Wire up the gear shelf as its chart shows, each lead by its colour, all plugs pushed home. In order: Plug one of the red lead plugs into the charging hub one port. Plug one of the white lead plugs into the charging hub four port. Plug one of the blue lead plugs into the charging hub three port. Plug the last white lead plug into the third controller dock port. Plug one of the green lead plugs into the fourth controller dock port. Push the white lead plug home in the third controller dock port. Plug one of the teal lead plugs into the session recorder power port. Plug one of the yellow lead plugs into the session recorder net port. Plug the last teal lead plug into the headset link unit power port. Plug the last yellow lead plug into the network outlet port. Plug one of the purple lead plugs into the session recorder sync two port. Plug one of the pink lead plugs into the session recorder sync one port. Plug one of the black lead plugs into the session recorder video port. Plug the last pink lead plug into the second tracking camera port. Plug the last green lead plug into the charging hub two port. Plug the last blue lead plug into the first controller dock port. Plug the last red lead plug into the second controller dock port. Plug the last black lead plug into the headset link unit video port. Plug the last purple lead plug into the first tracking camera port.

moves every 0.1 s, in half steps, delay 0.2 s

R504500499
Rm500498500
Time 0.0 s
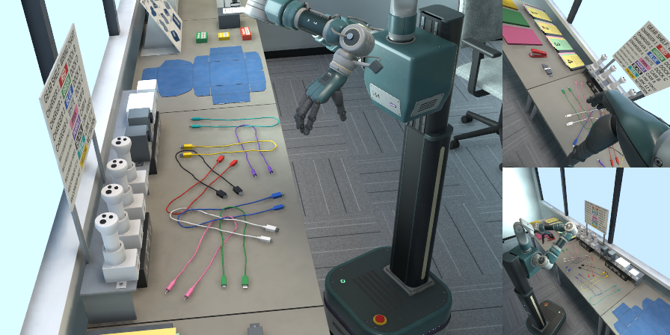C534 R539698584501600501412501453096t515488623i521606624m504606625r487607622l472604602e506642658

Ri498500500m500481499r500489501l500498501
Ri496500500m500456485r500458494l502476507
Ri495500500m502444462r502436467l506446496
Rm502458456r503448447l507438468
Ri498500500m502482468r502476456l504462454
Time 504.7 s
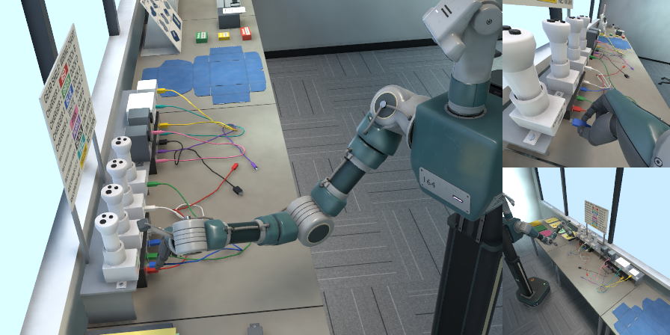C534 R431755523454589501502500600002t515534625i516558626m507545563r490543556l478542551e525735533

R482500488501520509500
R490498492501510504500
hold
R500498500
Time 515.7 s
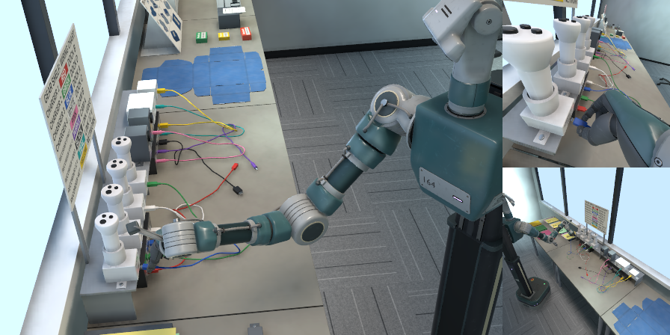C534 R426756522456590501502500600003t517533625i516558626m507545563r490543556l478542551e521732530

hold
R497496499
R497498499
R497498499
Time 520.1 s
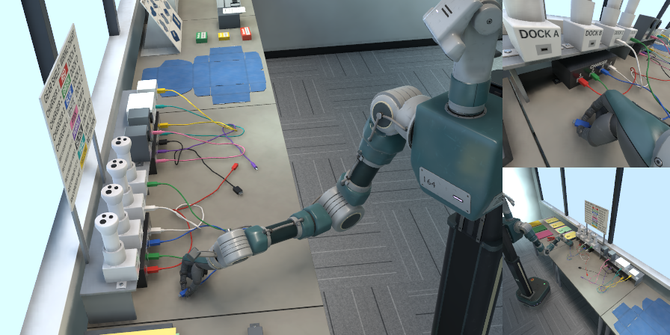C534 R444786529465591477444500583003t517533624i516558626m507545563r490543556l478542551e549749560

hold
Rt500504499i501495499
Rt499500500i500499500
Rt500499500i500501500
Rt500498500i500501500
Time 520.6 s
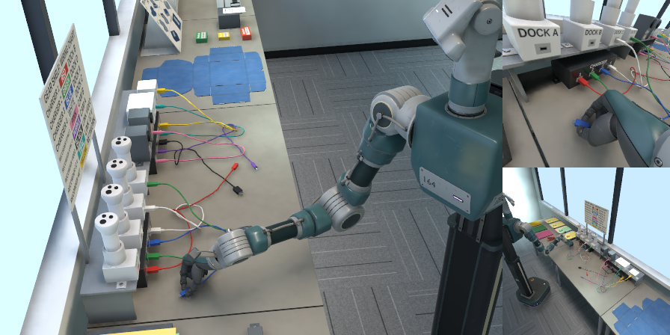C534 R444786529465591477445500583003t517533624i516558626m507545563r490543556l478542551e549749560

R504496499t501498500i500502500
R506490501t500497500i499503500
R512472504t499494500i499508500m500500502r500499504l500499503e500498514
R520458508t499496500m500499507
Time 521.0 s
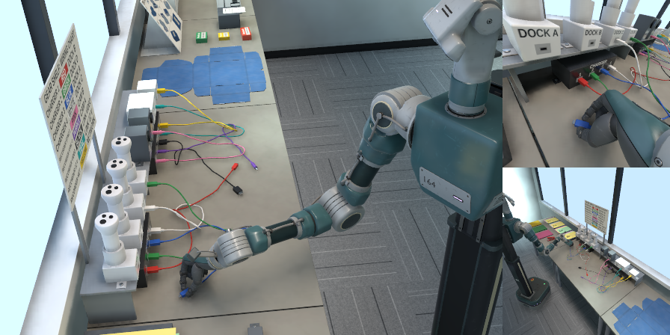C534 R444786529465591477445500583006t517531625i516560626m507545563r490543556l478542551e549749560

R516468506t499498500m500500505r500498507l501498506
R508486502m500500503l500499504
Rt499500500m499499504r500501503l500500503
Rm499499505r500500502l500500502
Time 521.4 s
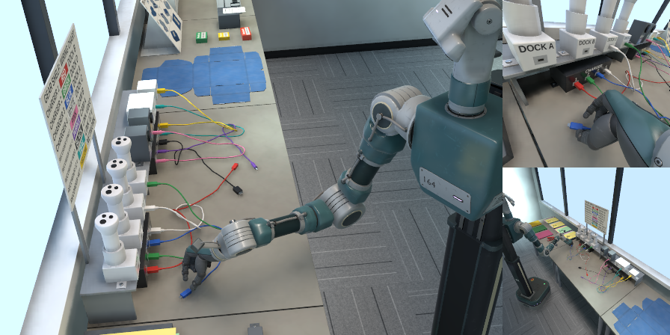C534 R447780530465591477445500583014t516526625i515567626m507544568r490541560l478540554e550748562

R500500500500498500500m500500505r500500502
R498502501500490500500m500500502r500499502
R498508504500480500500m500500501l501500501
R498510504500474500500m500500501
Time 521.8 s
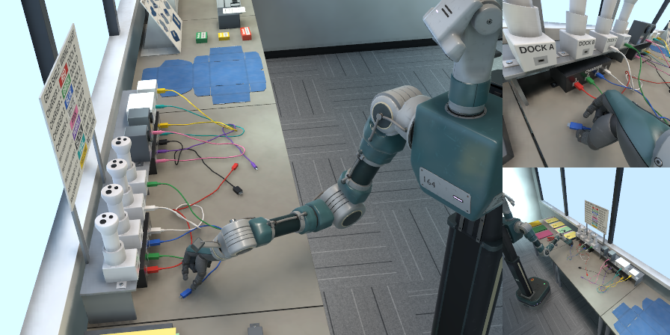C534 R447780530465591477444500583014t515526625i515568626m506543573r490541564l478540558e550748563

R497512502500476500500
R496518498500484500500
R497526495
R497524495
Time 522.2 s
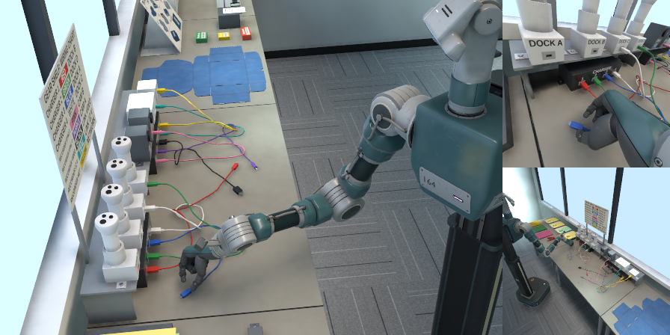C534 R446782531470591471432500573014t515526625i515568626m506543574r490541566l479540559e550747568

R499516496
R502506499
hold
Ri500499499
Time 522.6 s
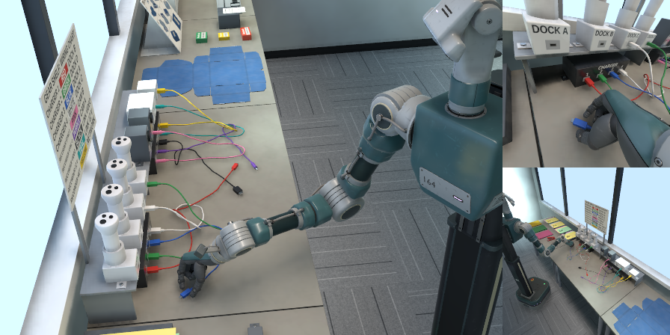C534 R445787530471591471429500571014t515526625i515568626m507543574r490541566l479540559e550747568

hold
Rt499504500i500495500
Rt499506500
Ri500495500
R502502499t500507500i501493500
Rt499507500i501494500
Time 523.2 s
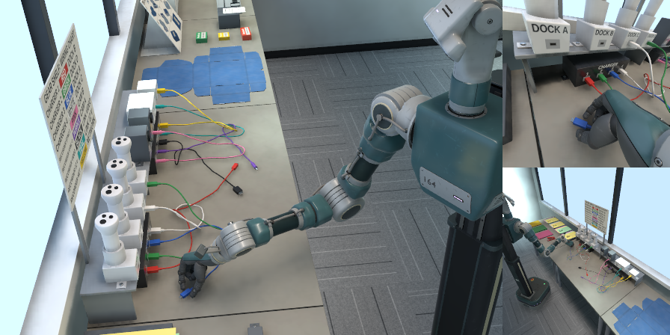C534 R445787530471591470429500571011t516528625i515564626m507543574r490541566l479540559e550747568

Rt499507499i501494500
Rt499504499i500498499
Rt499510497i501491497m500500499
Rt500516494i502485494m500500497r500500497l500500498
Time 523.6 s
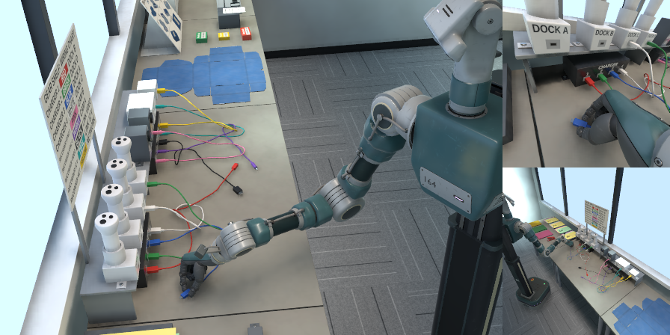C534 R445787530470591470429500571004t516533626i516559626m507543574r490541566l479540559e550747568

Rt501521492i504480492
R503500501m500500497r500500497l501500497
Rm500500497r500500497
Rm500500497l501501498
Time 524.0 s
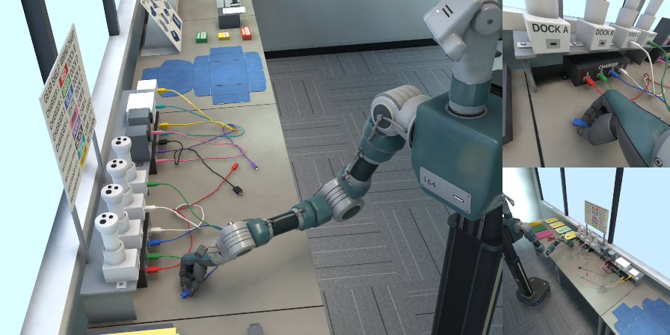C534 R445787530471591470429500571001t516534625i516558626m507543572r490541563l478540557e550747568

Rt502517494i499481492m500500497r500500497l500500498
R503498501t503518494i499480492m500500497l500500498
R503494501i500481492m500500497r500501497l500500498
R502488499t502512496i500487495m500500497l500501498
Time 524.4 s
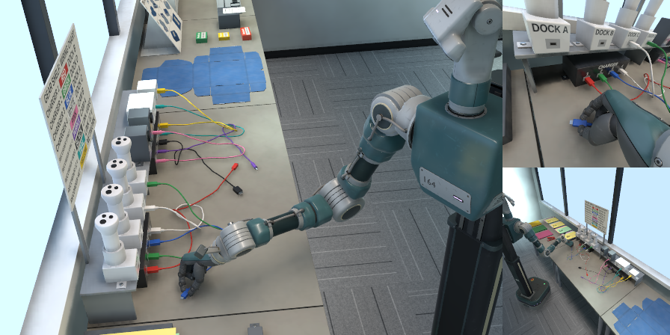C534 R445787530470591471430500571001t515535624i520558626m507544569r490541561l479540555e550747568

R502478499t502509498i500490497m500500497r500501497l500501498
R502462499r500501498e489492509
R502444499m500501498l500501499
R502448499i501491497r500501499
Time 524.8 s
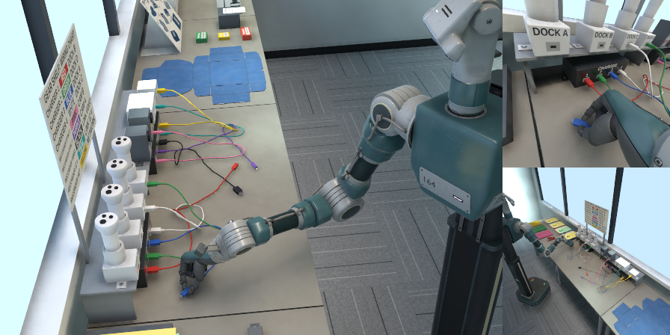C534 R445785530471591471430500571002t516534625i516558626m507544565r490541558l478541552e550747568

R503464501
R503480501
R502490499
hold
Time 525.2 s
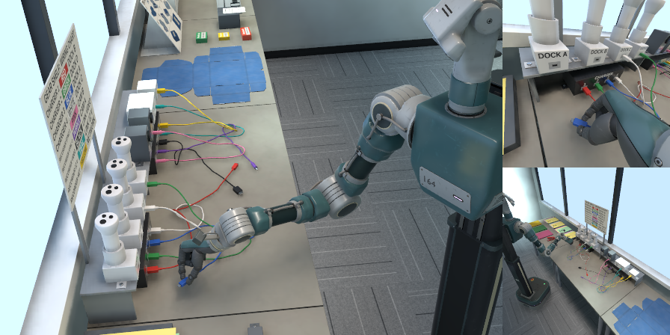C534 R445776530470591471430500571003t516534625i516558626m507545563r490542556l478542551e548746570

hold
R501468497500508500500
R496440493498518501500
R488440486498536504500t501511496i502489496r500501500
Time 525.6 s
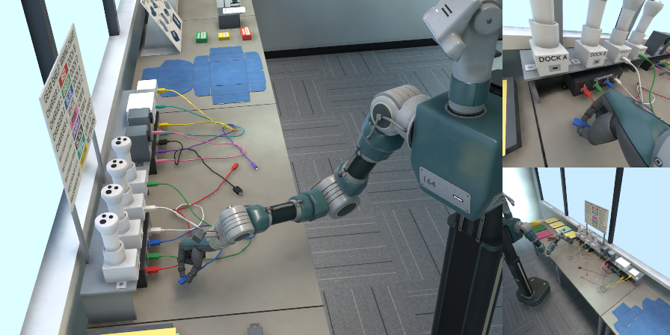C534 R445774530470591471430500571003t516534625i516558626m507545563r490542556l478542551e548746570

R484456479498552504500t501510497i502490497e459498424
R482460476497558507500t501511496i502489496
R481458479497558507500t501513496i502488496
R482464481499554506500t501511497i501489496
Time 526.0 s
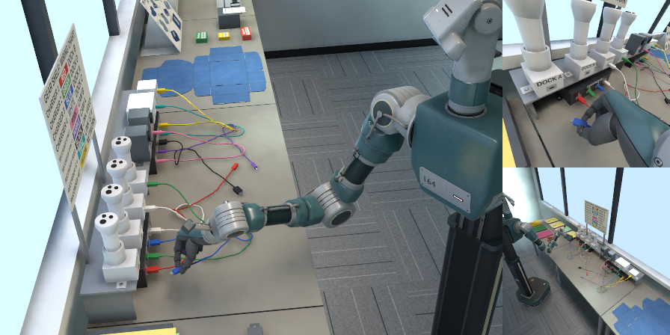C534 R442763528462590478449500586002t516534625i516558626m507545563r490543556l478542551e541746558

R477468484501544504500
R469482489499528503500t501510497i501491497
R465492494498514501500
R474498498500506500500
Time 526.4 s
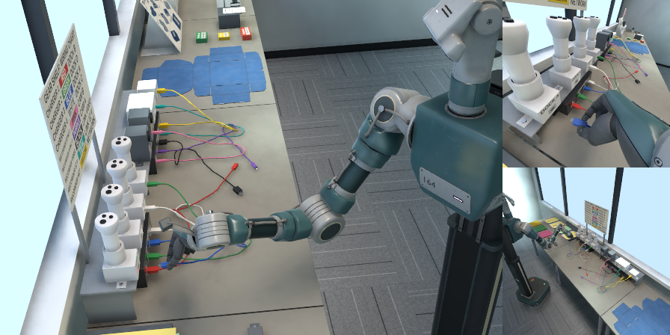C534 R437756524453588493485500599003t516534625i516558626m507545563r490543556l478542551e532741541

R487498499
hold
R502498499
hold
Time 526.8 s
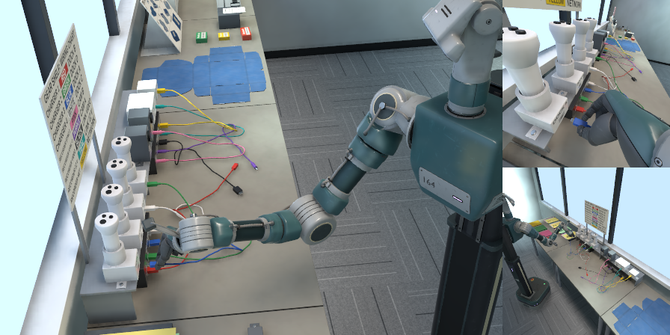C534 R431755523452588496492500600002t516534625i516558626m507545563r490543556l478542551e527737537

hold
R488500493499516496500
R478500488501530490500
R479498487502526492500i502489496
R488498493501514497500i502490497
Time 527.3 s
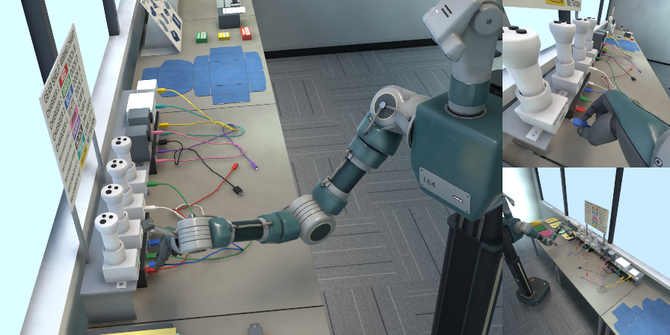C534 R430755523453588498497500600002t516534625i516558626m507545563r490543556l478542551e525736534

hold
R501496502
R503498501500500500500
hold
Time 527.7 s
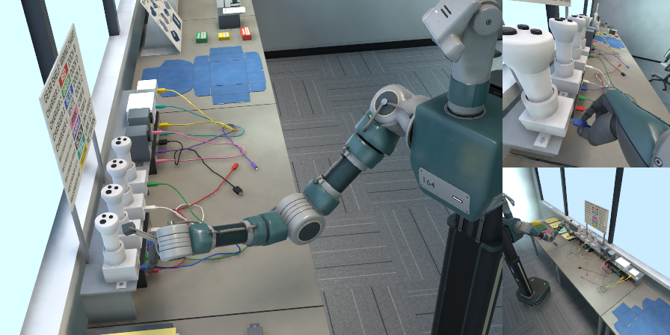C534 R426755522456590505509499600003t516534625i516558626m507545563r490543556l478542551e519729528

hold
hold
R504496499501502504500
R504496499500504507500
R502498499502502506500
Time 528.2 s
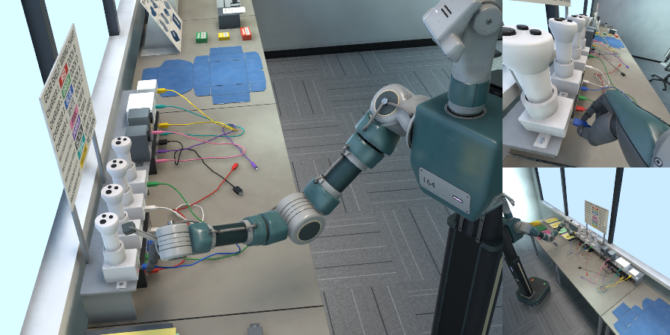C534 R426755522456590505510500600002t516534625i516558626m507545563r490543556l478542551e519729528

R499498498
R497498499
R494498499
R493498500
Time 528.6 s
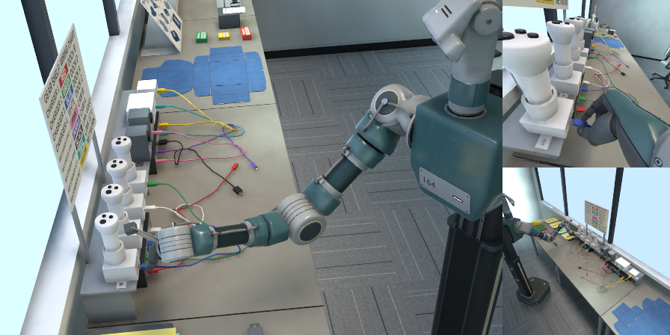C534 R426755522453588506511499599002t516534625i516558626m507545563r490543556l478542551e520729528

R493498500i501488496
Rt503512497i502487495
Rt504513496i502485494
Rt505515495i503483493
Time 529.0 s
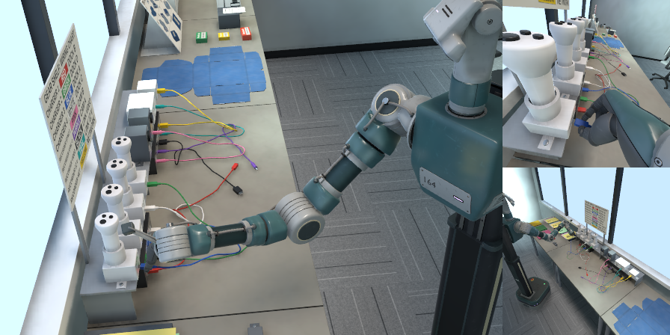C534 R425755522454588506511499599002t514534624i516558626m507545563r490543556l478542551e519728528

Rt505518494i503482493
Rt506519493i504481492
hold
R497498499t506523492i504477490
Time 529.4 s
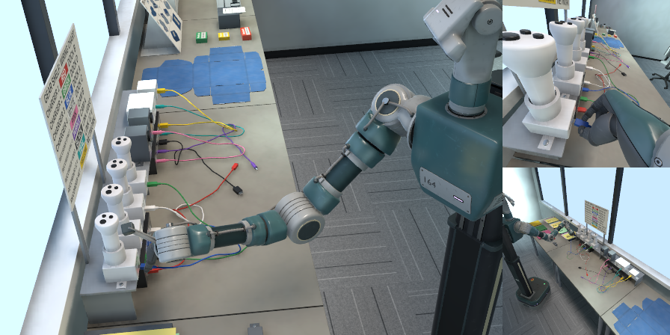C534 R425755522454588506511499599002t514535624i516558625m507545563r490543556l478542551e519728527

R494498499t507532485i504466481
R493498497t508534484i505464479
R494498499498500501500t509535483i508465480
R493496500
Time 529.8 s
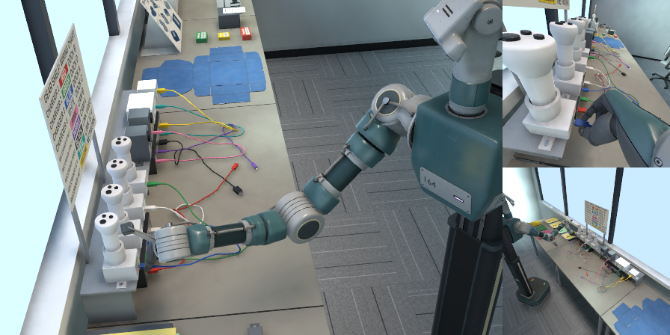C534 R424755522454588506511499599001t514536624i516558625m507545563r490543556l478542551e518728527

R491498501499500503500
R490498499
R490498499499502503500
R490498499
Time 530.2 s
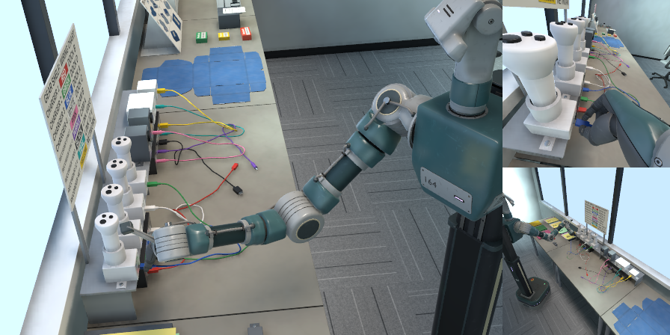C534 R424755522454588506512499599000t513536624i516558625m507545563r490543556l478542551e518727527

R492498498501502502500t512534483i508465481
R492498498
hold
hold
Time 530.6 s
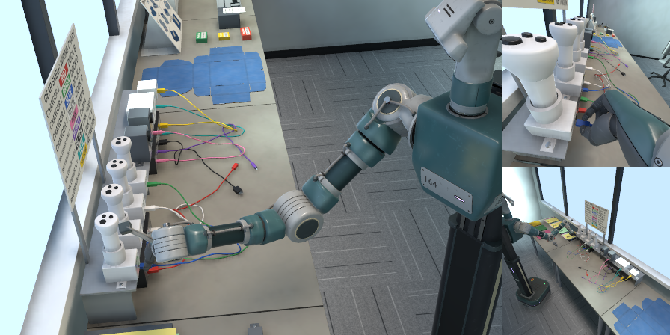C534 R423755522454588507514499599000t512537624i516558626m507545563r490543556l478542551e517726527

Rt514539478i510459474
Rt514540477i511458473
Ri511457472
R493500500498500501500
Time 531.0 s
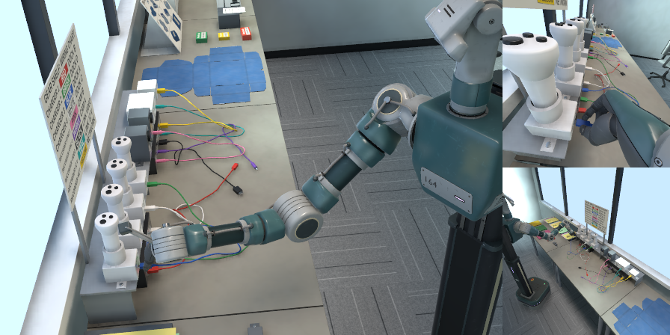C534 R423755522454588507514499599000t512537624i516559626m507545563r490543556l478542551e517726526

hold
R491498501499502503500
R490498499
R490498499499502503500
